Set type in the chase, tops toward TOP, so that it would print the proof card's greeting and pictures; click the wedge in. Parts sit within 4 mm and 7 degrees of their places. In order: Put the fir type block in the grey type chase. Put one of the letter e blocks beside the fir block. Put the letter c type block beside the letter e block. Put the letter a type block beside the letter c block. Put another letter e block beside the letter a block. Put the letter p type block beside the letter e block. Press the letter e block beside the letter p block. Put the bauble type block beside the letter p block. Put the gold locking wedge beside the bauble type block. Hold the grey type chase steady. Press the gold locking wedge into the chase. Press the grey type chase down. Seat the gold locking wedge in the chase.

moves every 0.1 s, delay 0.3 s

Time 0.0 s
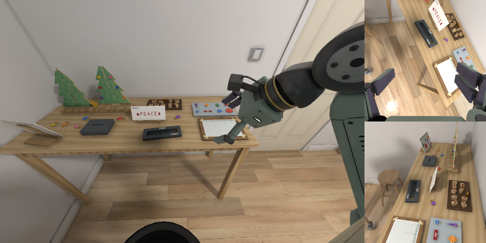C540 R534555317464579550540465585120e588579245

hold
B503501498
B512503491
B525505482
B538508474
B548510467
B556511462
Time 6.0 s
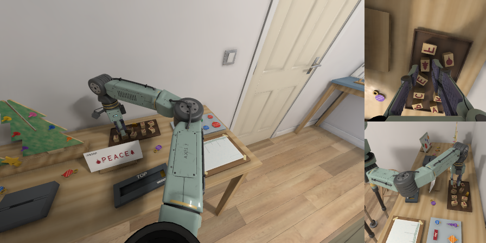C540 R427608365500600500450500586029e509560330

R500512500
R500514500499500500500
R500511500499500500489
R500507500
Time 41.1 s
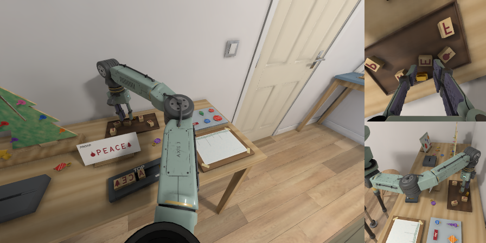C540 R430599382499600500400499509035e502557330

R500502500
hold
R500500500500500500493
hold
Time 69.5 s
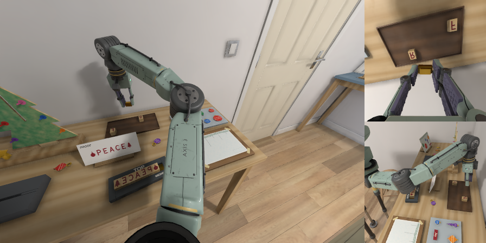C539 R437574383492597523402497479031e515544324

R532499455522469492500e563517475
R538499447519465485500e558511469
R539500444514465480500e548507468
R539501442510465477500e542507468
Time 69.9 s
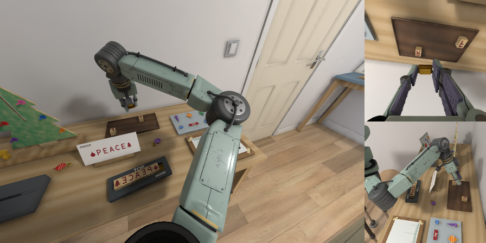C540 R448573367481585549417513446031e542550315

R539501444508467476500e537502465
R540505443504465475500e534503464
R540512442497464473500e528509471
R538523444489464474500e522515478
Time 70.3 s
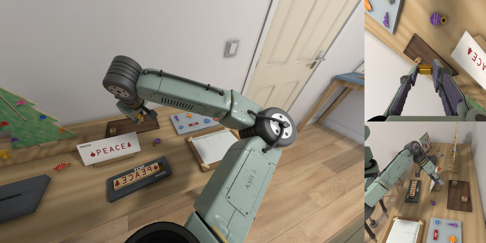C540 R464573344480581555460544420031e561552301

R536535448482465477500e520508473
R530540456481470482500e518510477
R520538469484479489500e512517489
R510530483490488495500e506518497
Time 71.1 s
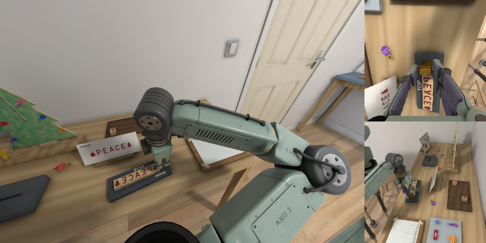C540 R485594311491598519543521412031e575563285

hold
R500504500
R500508500
R499509500
R499508500
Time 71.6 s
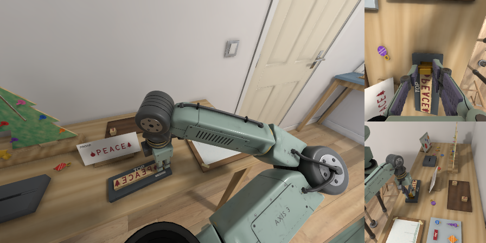C540 R485595311491598519543521412031e576564285

R500506499
R500505500499500500500
R500503501495500498500e496493504
R499503502491500495500e493479506
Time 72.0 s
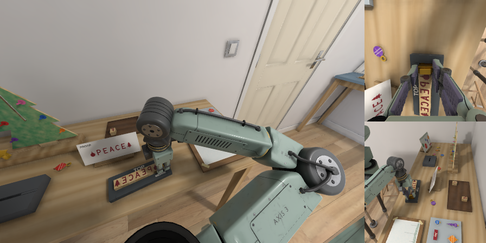C540 R485599311491598519543521412031e576566286

R499503503489500494500e490472506
R499503503490500494500
R500503502493500496500
R500503501496500498500
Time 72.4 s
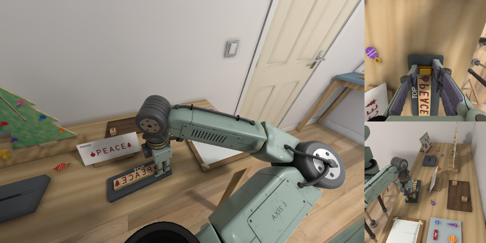C540 R485601312496600507544508411031e573559288

hold
hold
R500502500500500500510
R500502500500500500505
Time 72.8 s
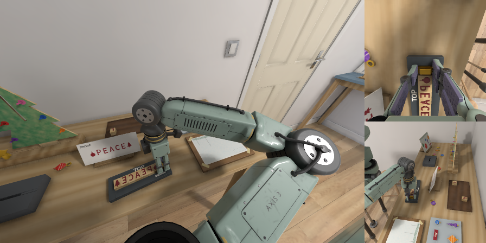C539 R485601313500600500544500410031e571557291

hold
hold
R501501499
R501496499
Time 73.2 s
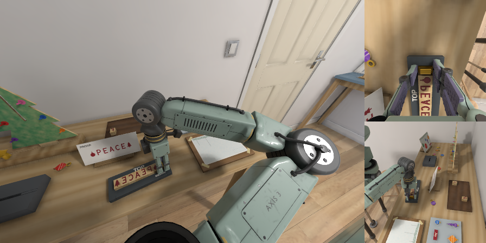C539 R485601313500600500544500410036e571557291

R501490499e499492497
R501488497
R503490494
R506495490
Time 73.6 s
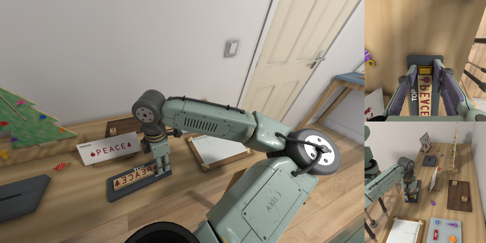C540 R485599312500600500544500410036e571556290

R507499486
R505503489
R502506494
R501510498499500499500
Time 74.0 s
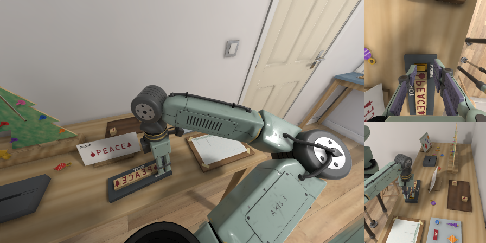C540 R487597308500600500544500410036e572555287

R501512498498500499500
R502517497497500498500
R502522497496500498500e500504501
R502524496495500497500e500505503
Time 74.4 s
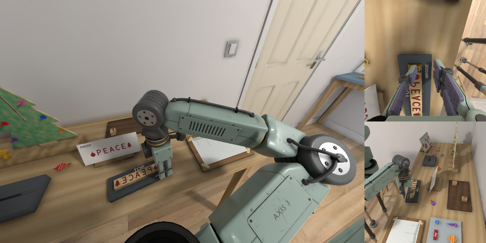C539 R487599307500600500544500410037e573557287

R500501501499500500500
R500501501499500500500e499499500
hold
hold
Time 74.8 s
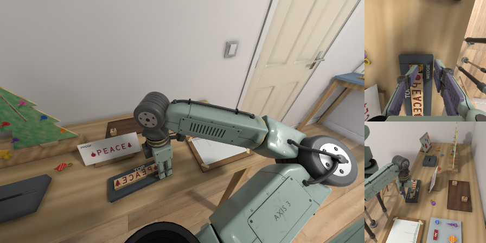C539 R487599307499600502544503410036e574557285

hold
R500501499
hold
R500500500
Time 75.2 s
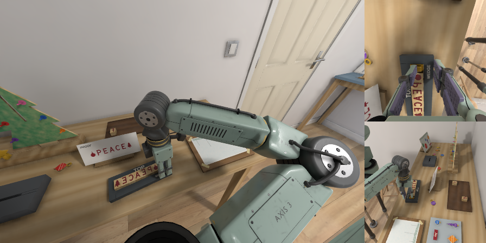C539 R487599308498600502544502410037e574557285

R500497500498500498500
R499494501
R496495506499500499500
R494498511
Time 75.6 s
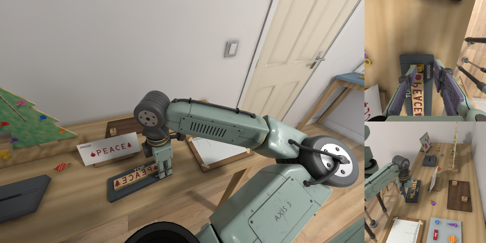C540 R487599308500600501544501410036e573556286

R494503511
R496507508
R498510504
R500511501
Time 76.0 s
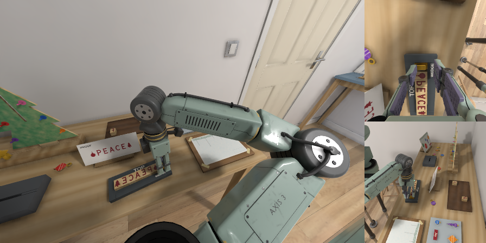C540 R485598311501600499544499410036e571555290

R500508500
R500505500500500500493
R500503500
hold
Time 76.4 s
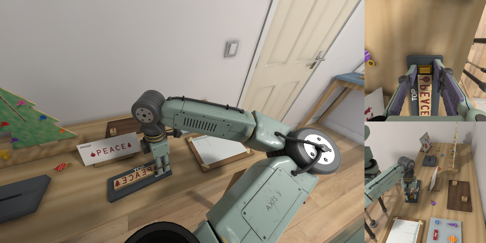C540 R485602312500600500544499410036e571557291

hold
hold
hold
R500501499
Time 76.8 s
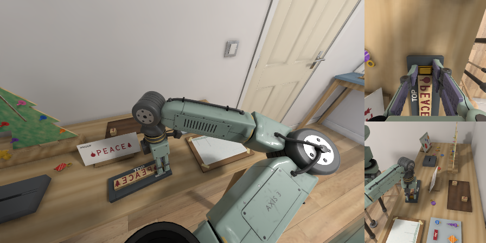C539 R485602313500600500544500410032e571557291

R500499499e499496499
R500498499e499495499
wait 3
R500499500
R500500500499500500508
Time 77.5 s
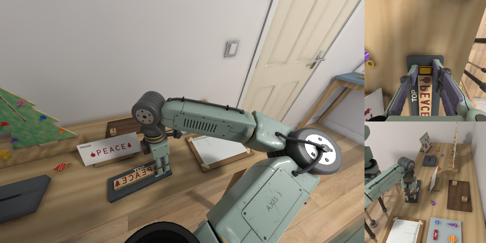C540 R485602312500600500544500410032e571556290

hold
hold
hold
hold
R500498500
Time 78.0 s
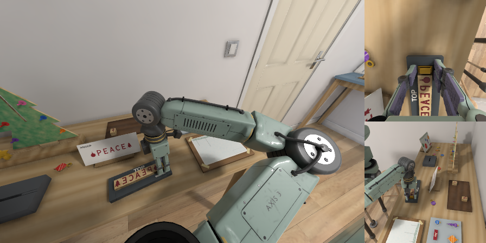C540 R485602312500600499544499410040e571556291

R500494500500500500540
R500486500500500500540
R501477500501500500540
R506469503504500500538e501488491
R514465508508500501500e506490483
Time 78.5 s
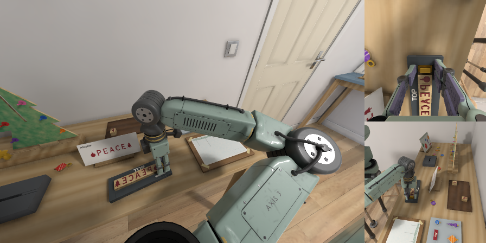C540 R485600312500600499544499410044e570555290

R526463515515500500500e516484462
R537463521521500499500e521487450
R541466522523500497500e521497451
R539471521522500496500e516496450
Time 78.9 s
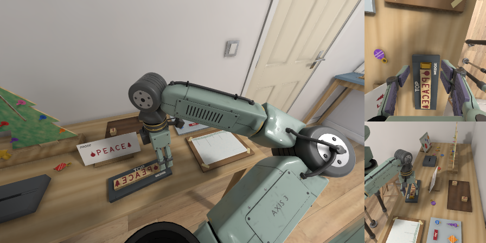C540 R489586315499600508544507410077e573549282

R527481515515501496500e509494463
R515490508509501497500e503496481
R504497504
R501500501501500499500
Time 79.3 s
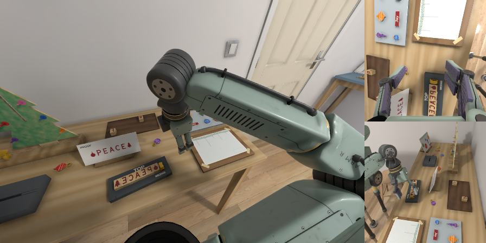C540 R505573323504592538545533417085e579547262

hold
hold
R500500500
hold
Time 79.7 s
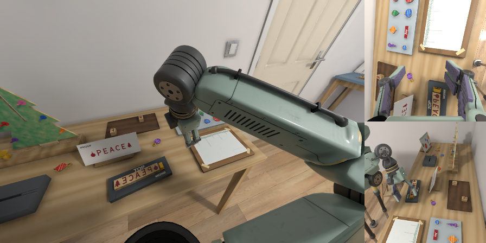C540 R507571325506590543545536418085e580547261

hold
hold
hold
hold
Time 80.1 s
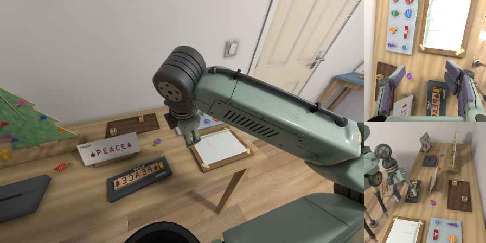C540 R507571325506590543545536418085e580547261

hold
hold
hold
hold
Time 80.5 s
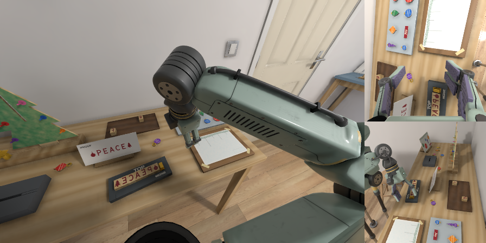C540 R507571325506590542545536418085e580547261

done
